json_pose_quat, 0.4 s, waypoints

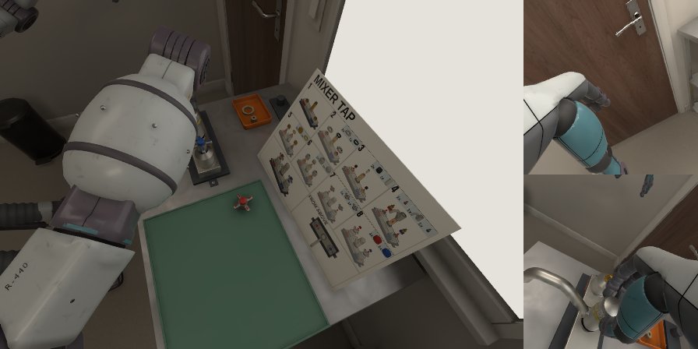R 725 -99 142, 0 -1 -100, 15 99 -1, 32, tips 21 32 153, 34 83 155, 9 85 155. L 706 475 204, 0 0 -100, -100 0 0, 119, tips 22 14 152, 30 -130 154, 6 -130 154. Base. Camera 691 -611 618, 23 47 -85, 91 -41 2
{"right": {"position": [0.725, -0.099, 0.142], "rotation": [0.002, 0.076, 0.997, -0.005], "gripper": 0.032, "thumb": [0.021, 0.032, 0.153], "index": [0.034, 0.083, 0.155], "middle": [0.009, 0.085, 0.155]}, "left": {"position": [0.706, 0.475, 0.204], "rotation": [0.001, 0.707, -0.707, 0.000], "gripper": 0.119, "thumb": [0.022, 0.014, 0.152], "index": [0.030, -0.130, 0.154], "middle": [0.006, -0.130, 0.154]}, "base": [0.000, 0.000, 0.000]}

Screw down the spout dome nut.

{"right": {"position": [0.724, -0.100, 0.144], "rotation": [0.002, 0.388, 0.922, 0.002], "gripper": 0.016, "thumb": [0.024, 0.053, 0.147], "index": [0.032, 0.070, 0.151], "middle": [0.009, 0.075, 0.150]}}
